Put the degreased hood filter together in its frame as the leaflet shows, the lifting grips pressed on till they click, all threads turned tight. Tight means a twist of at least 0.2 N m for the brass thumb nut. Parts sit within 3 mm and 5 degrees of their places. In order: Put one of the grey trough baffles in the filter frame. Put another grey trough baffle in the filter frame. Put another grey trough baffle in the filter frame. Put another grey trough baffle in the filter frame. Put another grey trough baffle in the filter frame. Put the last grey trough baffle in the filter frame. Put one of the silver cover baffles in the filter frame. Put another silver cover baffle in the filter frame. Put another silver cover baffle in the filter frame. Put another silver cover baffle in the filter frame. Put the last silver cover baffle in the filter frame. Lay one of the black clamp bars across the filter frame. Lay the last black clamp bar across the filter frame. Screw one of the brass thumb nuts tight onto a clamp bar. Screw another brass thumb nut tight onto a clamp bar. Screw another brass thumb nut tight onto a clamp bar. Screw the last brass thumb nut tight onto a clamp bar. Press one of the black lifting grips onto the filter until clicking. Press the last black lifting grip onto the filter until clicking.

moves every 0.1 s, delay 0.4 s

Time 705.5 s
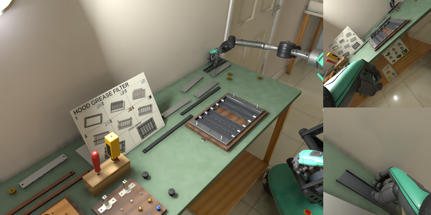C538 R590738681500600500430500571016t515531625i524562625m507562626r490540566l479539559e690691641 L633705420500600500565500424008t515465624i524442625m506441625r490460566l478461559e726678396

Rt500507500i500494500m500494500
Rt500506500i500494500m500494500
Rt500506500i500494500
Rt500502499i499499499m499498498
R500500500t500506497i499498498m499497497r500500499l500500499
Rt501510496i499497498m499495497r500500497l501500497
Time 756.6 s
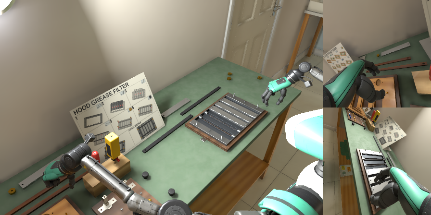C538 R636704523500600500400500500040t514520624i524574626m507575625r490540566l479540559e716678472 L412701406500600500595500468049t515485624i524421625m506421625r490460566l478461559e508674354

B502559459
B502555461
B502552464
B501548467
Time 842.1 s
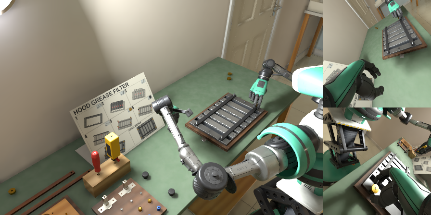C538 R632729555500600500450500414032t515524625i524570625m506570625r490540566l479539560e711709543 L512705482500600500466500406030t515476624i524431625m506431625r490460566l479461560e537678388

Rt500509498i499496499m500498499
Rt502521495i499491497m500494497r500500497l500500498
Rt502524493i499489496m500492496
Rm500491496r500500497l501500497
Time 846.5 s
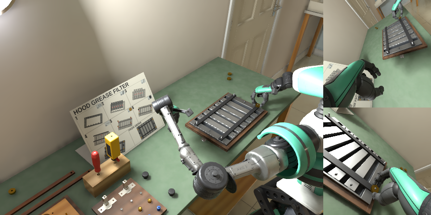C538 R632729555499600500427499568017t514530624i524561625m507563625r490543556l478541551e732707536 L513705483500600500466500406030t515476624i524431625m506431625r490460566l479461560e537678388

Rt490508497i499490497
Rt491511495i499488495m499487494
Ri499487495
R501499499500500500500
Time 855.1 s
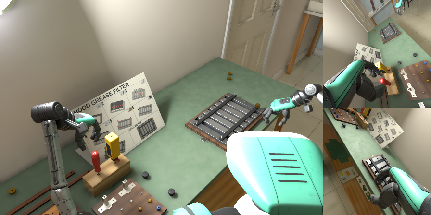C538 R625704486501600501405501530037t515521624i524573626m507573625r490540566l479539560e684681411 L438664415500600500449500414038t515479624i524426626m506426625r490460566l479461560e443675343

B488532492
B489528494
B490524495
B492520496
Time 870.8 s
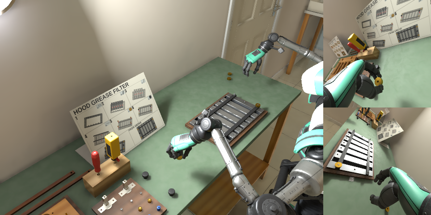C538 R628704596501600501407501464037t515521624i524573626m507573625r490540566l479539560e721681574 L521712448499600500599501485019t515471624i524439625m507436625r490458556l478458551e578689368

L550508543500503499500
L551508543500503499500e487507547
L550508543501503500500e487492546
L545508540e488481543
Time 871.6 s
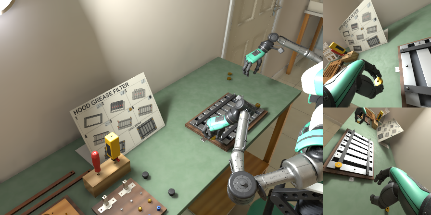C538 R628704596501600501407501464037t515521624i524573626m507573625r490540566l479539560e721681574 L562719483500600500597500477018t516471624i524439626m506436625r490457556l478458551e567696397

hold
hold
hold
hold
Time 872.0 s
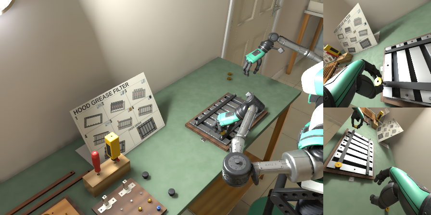C538 R628704596501600501407501464037t515521624i524573626m507573625r490540566l479539560e721681574 L573723493500600500597500475018t516471624i524439626m506436625r490457556l478458551e564689409

L499501500
L498502500
L498503500
L499504501t499489497
L500504500
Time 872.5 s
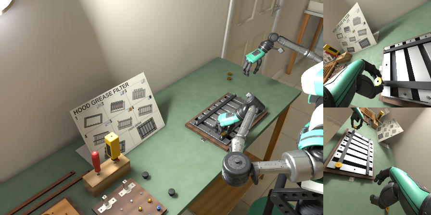C538 R628704596501600501407501464037t515521624i524573626m507573625r490540566l479539560e721681574 L574724494500600500597500475018t516471624i524439626m506436625r490457556l478458551e564689409

L500505500
L500505500
L500505500
L500505500
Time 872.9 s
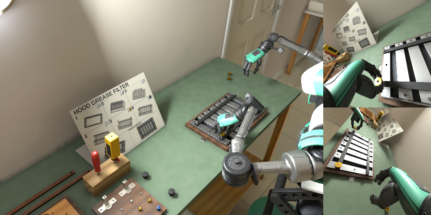C538 R628704596501600501407501464037t515521624i524573626m507573625r490540566l479539560e721681574 L573725494500600500597500475018t515471624i524439626m506436625r490457556l478458551e564689409

L500505500
L500504499
L500504499
L500504500
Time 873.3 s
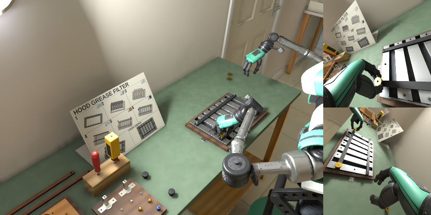C538 R628704596501600501407501464037t515521624i524573626m507573625r490540566l479539560e721681574 L573727494500600500597500475018t514471624i524439626m506436625r490457556l478458551e564690409

L500503500
hold
hold
L496501499t500494498i500502499m500502499
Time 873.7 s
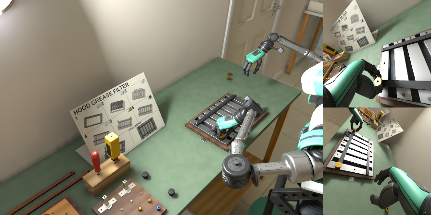C538 R628704596501600501407501464037t515521624i524573626m507573625r490540566l479539560e721681574 L573729494500600500597500475018t515471624i524439626m506436625r490457556l478458551e565691408

L493500497t500499500i500500501m500500501
L488499493t500501500i500499500m500499500
L484500490i500498500m500497500
L480500491t498497499i500497500m500497500
L480500497t499496499i500496500m500496500
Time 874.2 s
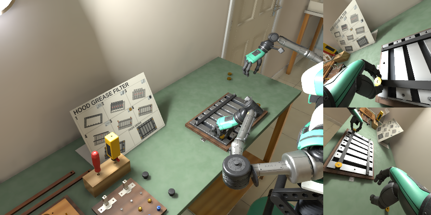C538 R628704596501600501407501464037t515521624i524573626m507573625r490540566l479539560e721681574 L573729494500600500597500475019t514472624i524440625m506437624r490457556l478458551e565691408

L483499506t501499499i500491500m500495500r500500503l500501502
L488499513r500501503l501502505e499496509
L495499516t502502500m500498501r500502507l500501504
L502499517r500501504
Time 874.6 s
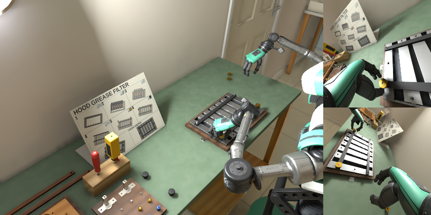C538 R628704596500600501407501464037t515521624i524573626m507573625r490540566l479539560e721681574 L568729491500600500597500475028t514479625i524438626m506434624r490457556l478458551e565691403

L511500515t506501501l500500502
L516501511r500500502
L519501503t506507501l501500502
L519501494t503509501m501500500r500500502
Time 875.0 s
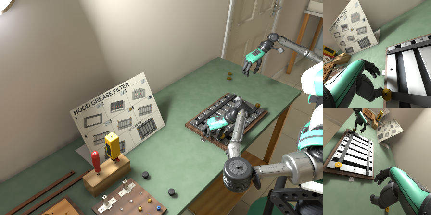C538 R628704596501600501407501464037t515521624i524573626m507573625r490540566l479539560e721681574 L562729494500600500597500475033t511478624i524429626m506429625r490459560l478460555e565690405

L514501486t500510501r500500502l500500502
L507501482499500500500t496509501l500500501
L499501482t494506501
L491500484t493502500r500501501l501501501
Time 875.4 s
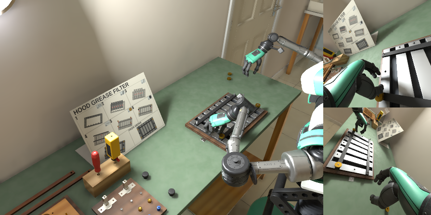C538 R628704596501600501407501464037t515521624i524573626m507573625r490540566l479539560e721681574 L567729499500600500597500475028t518472624i524429626m506429625r490459563l478460557e564691411

L486500491t495499500
L484500498t497497500e500495491
L485500506t499496500
L488499512t501495500
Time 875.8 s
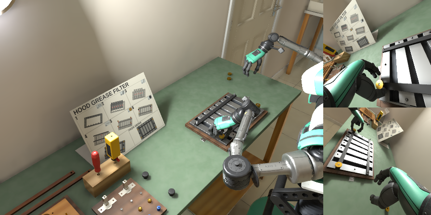C538 R628704596500600501407501464037t515521624i524573626m507573625r490540566l479539560e721681574 L570729493500600500597500475039t518484625i524429626m507429625r490459565l478460559e565691407

L495500516t503495500
L502500517t505494500
L510500515t507496500
L516500511t507501500
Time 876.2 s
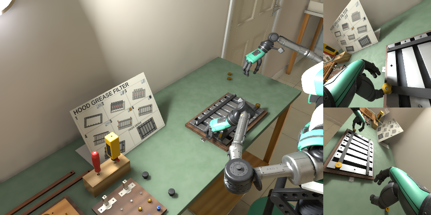C538 R628704596501600501407501464037t515521624i524573626m507573625r490540566l479539560e721681574 L564730492500600500597500475038t512482625i524429626m507429625r490460566l479461560e565690403

L519500503t507505501
L519501495t504508501
L514501487t501510501
L508501482t497511501
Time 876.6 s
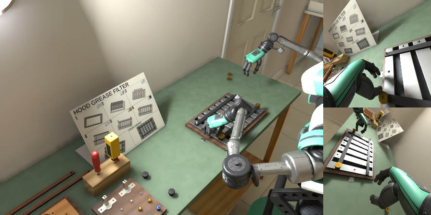C538 R628704596501600501407501464037t515521624i524573626m507573625r490540566l479539560e721681574 L563729497500600500597500475028t512472624i524429626m507429625r490460566l479461560e565690409

L499501481t495509501
L491501483t492505500
L485500490t493500500e500495485
L483500498t495496500
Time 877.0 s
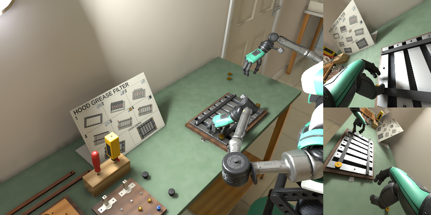C538 R628704596501600501407501464037t515521624i524573626m507573625r490540566l479539560e721681574 L570729497500600500597500475030t522474624i524429626m507429625r490460566l479461560e565691410

L485500506t499495500
L489500512t501494500
L496499516
L502499517t505495500
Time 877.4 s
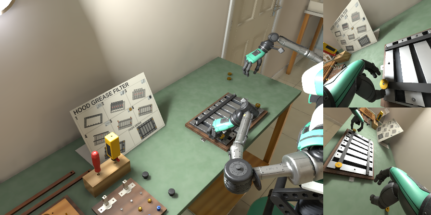C538 R628704595500600501407501464037t515521624i524573626m507573625r490540566l479539560e721681574 L567730491500600500597500475040t515484625i524429626m507429625r490460566l479461560e565691403

L510500515t507497500
L516501510t508501500
L520501503t507505501
L519501495t504509501
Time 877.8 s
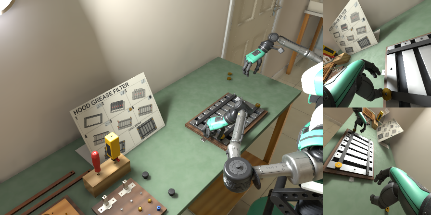C538 R628704595501600501407501464037t515521624i524573626m507573625r490540566l479539560e721681574 L562730494500600499597499475035t509479624i524429626m507429625r490460566l479461560e565690405

L514501487t500510502
L508501483t497510501
L506500486t494508501
L505500492t493504500
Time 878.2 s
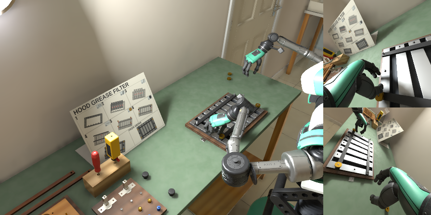C538 R628704596501600501407501464037t515521624i524573626m507573625r490540566l479539560e721681574 L567729499500600500597500475026t518470623i524429626m507429625r490460566l479461560e564691411

L504500497t495499500e500497499
Lt498496500
Lt500495500
hold
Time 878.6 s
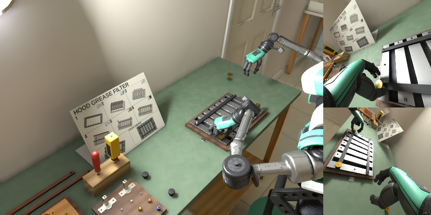C538 R628704596500600501407501464037t515521624i524573626m507573625r490540566l479539560e721681574 L571730494500600500597500475037t519482625i524429626m507429625r490460566l479461560e565692408

hold
L493499496
L486498492
L482498493501500500500
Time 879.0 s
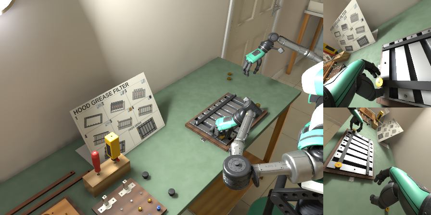C538 R628704596501600501407501464037t515521624i524573626m507573625r490540566l479539560e721681574 L572730493500600500597500475035t515479625i524429626m507429625r490460566l479461560e565691407

L481499498t499495499
L482500505t499493499
L486500512t501492499
L495499517t503493499
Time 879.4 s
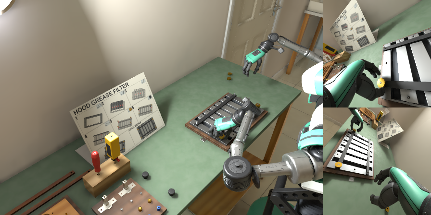C538 R628704596500600501407501464037t515521624i524573626m507573625r490540566l479539560e721681574 L570730492500600500597500475037t516481625i524429626m507429625r490460566l479461560e565691405

L503499518t504496500
L510499515500500501500t505499500
L515500510t505502501
L517500502t503504501e499498508
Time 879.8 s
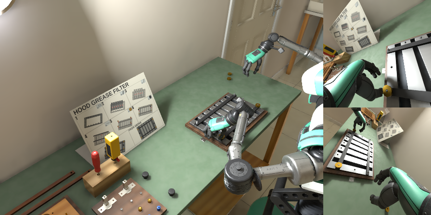C538 R628704595501600501407501464037t515521624i524573626m507573625r490540566l479539560e721681574 L563730493501600500597500475033t512477624i524429626m507429625r490460566l479461560e565691404

L517501494t501506501
L511500487t499506501
L506500483t497507501
L498500482t494507500
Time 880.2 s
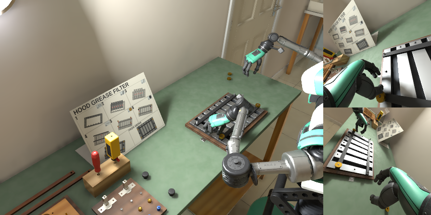C538 R628704596501600501407501464037t515521624i524573626m507573625r490540566l479539560e721681574 L566729499500600500597500474027t516471623i524429626m507429625r490460566l479461560e565691410

L491500483t491504500
L484500490t491499499
L482500497t494495499
L484500506t498495499
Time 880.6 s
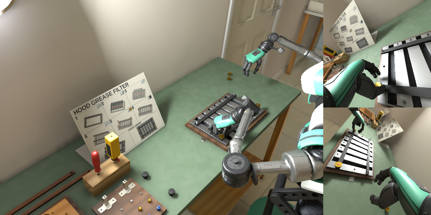C538 R628704596501600501407501464037t515521624i524573626m507573625r490540566l479539560e721681574 L571729496500600500597501474033t522477625i524429626m507429625r490460566l479461560e564691409

L488500512t501496500
L495500516t503497501
L502500517t506499501
L510500515t507500501
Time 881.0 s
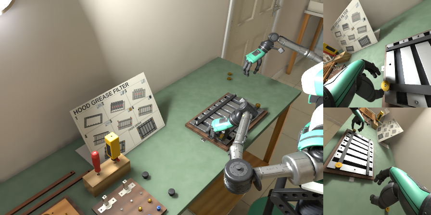C538 R628704595501600501407501464037t515521624i524573626m507573625r490540566l479539560e721681574 L566729491500600500597500475037t512481624i524429626m507429625r490460566l479461560e565691403

L516500510t507503501e500499514
L519501502t506505501e500499507
L519501494t503507501
L513501487t500508501
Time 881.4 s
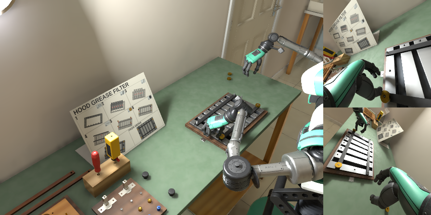C538 R628704595501600501407501464037t515521624i524573626m507573625r490540566l479539560e721681574 L563729496500600500597500474030t510474624i524429626m507429625r490460566l479461560e565691407

L507500483t497508501
L498500482t496505500
L491500483t494501500
L485500490t495498499
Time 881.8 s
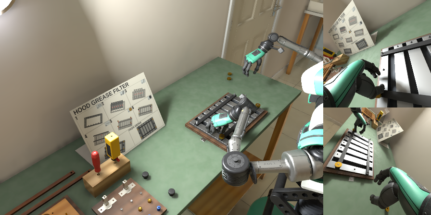C538 R628704596501600501407501464037t515521624i524573626m507573625r490540566l479539560e721681574 L569729498500600500597501474029t520473624i524429626m507429625r490460566l479461560e565691411

L482500498t496495499
L484500506t499495499
L488500512t500495500
L495499517t502496500
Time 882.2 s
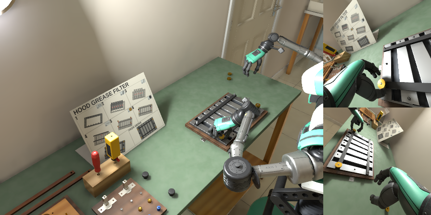C538 R628704596500600501407501464037t515521624i524573626m507573625r490540566l479539560e721681574 L569730492500600500597500475040t517484625i524429626m507429625r490460566l479461560e565691405

L502499518t504497500e499498518
L511500516t505499500e499498518
L517500511t506502501
L520501502
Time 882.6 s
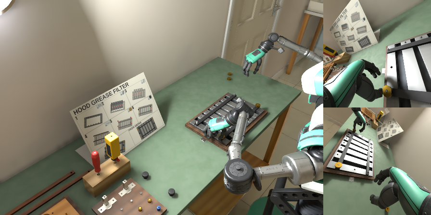C538 R628704596501600501407501464037t515521624i524573626m507573625r490540566l479539560e721681574 L563730493500600500597500474035t511479624i524429626m507429625r490460566l479461560e565691404

L519500494t502506501
L513501486t499507501
L507500483
L505500487t496505500
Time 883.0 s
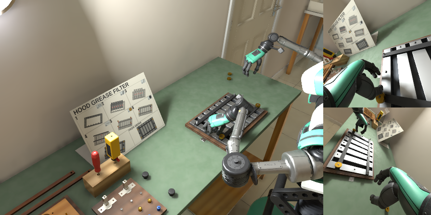C538 R628704596501600501407501464037t515521624i524573626m507573625r490540566l479539560e721681574 L565730499500600500597500475027t515471623i524429626m507429625r490460566l479461560e564691410

L504500493t494502500
Lt496499500
L501500499t499498500
L501499500
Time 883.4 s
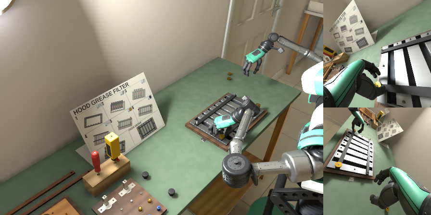C538 R628704596500600501407501464037t515521624i524573626m507573625r490540566l479539560e721681574 L571730496500600500597501474034t520478625i524429626m507429625r490460566l479461560e565692409

Lt500498500
hold
hold
L493500495
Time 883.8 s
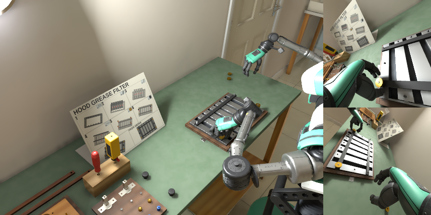C538 R628704596501600501407501464037t515521624i524573626m507573625r490540566l479539560e721681574 L572730493500600500597500475035t515479625i524429626m507429625r490460566l479461560e565692407

L485499491500500499500
L481499492
L480500497
L482500505t500493499
L486500512t502493499e499496507
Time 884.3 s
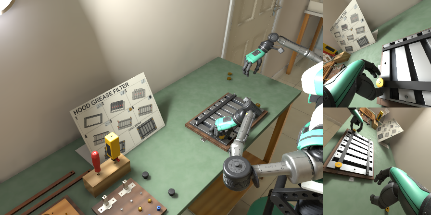C538 R628704596501600501407501464037t515521624i524573626m507573625r490540566l479539560e721681574 L571730493500600500597500474036t515480625i524429626m507429625r490460566l479461560e565692407

L495499517t502495499
L503499517t504497500
L511500514t503500500
L515501509t503503500
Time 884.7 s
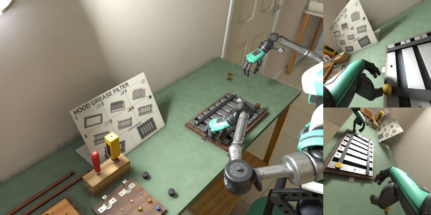C538 R628704595501600501407501464037t515521624i524573626m507573625r490540566l479539560e721681574 L563730492501600500597499474034t513478624i524429626m507429625r490460566l479461560e565691403

L517501501
L517501494t501507501
L512500487t498507501
L506500482t496509502
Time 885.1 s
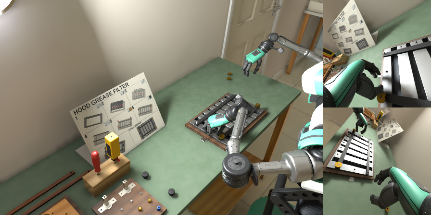C538 R628704596501600501407501464037t515521624i524573626m507573625r490540566l479539560e721681574 L565730499501600500597499474027t516471623i524429626m507429625r490460566l479461560e565691409

L498500481t494507501
L491500482t492503501
L484500489t493499500
L482500497t496497500
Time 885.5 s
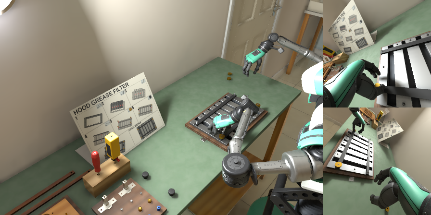C538 R628704596501600501407501464037t515521624i524573626m507573625r490540566l479539560e721681574 L571730496500600500597500474031t521476624i524429626m507429625r490460566l479461560e565692410

L483500506t500496499e499496501
L488500513t502496500e498496508
L495499517t503497500
L503499518t504498500
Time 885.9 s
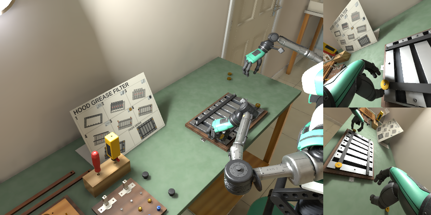C538 R628704595500600501407501464037t515521624i524573626m507573625r490540566l479539560e721681574 L567730491501600500597499475037t513482625i524429626m507429625r490460566l479461560e565692403

L511500515t505500500
L517501510t506503500
L519501502t504505501
L519501494t502508501
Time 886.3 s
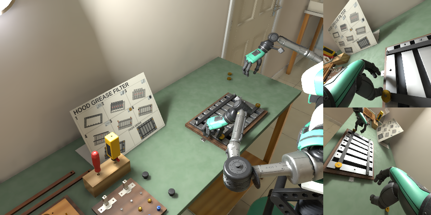C538 R628704595501600501407501464037t515521624i524573626m507573625r490540566l479539560e721681574 L562730496501600500597499475032t511476624i524429626m507429625r490460566l479461560e565690405

L513500486t499507501
L506500482
L498500482t496503500
L490500484t496500500
